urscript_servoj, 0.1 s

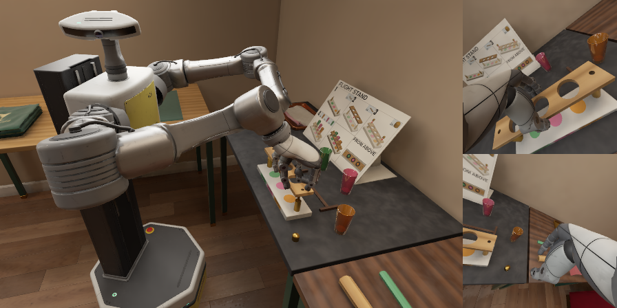R joints 96 78 -84 124 70 -68 73, 641 -257 232, 0 0 -100, 100 -1 0, 19, tips 14 26 134, 16 76 135, 7 47 80, -11 44 71. L joints 96 33 -82 93 -116 90 -75, 624 -3 103, 1 -1 -100, -91 -41 0, 54, tips 13 -16 134, 26 -86 135, 8 -86 135, -11 -46 60. Torso joints 631. Base. Camera 573 -823 670, -15 83 -54, 98 17 0
servoj([1.6706, 1.3651, -1.4746, 2.1591, 1.2211, -1.1849, 1.2825]) # right
rq_move(207) # right
set_thumb([0.014, 0.026, 0.134]) # right
set_index([0.016, 0.076, 0.135]) # right
set_middle([0.007, 0.047, 0.080]) # right
set_ring([-0.011, 0.044, 0.071]) # right
servoj([1.6769, 0.5801, -1.4338, 1.6212, -2.0312, 1.5772, -1.3107]) # left
rq_move(122) # left
set_thumb([0.013, -0.016, 0.134]) # left
set_index([0.026, -0.086, 0.135]) # left
set_middle([0.008, -0.086, 0.135]) # left
set_ring([-0.011, -0.046, 0.060]) # left
set_torso([0.631])
set_base([0.000, 0.000, 0.0000])

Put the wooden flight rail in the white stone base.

servoj([1.6705, 1.3648, -1.4747, 2.1595, 1.2203, -1.1853, 1.2832]) # right
set_index([0.017, 0.077, 0.135]) # right
servoj([1.6754, 0.5754, -1.4348, 1.6343, -2.0252, 1.5869, -1.2980]) # left
rq_move(159) # left
set_thumb([0.015, -0.048, 0.126]) # left
set_index([0.025, -0.069, 0.132]) # left
set_middle([0.006, -0.069, 0.131]) # left
set_base([0.000, 0.000, -0.0001])
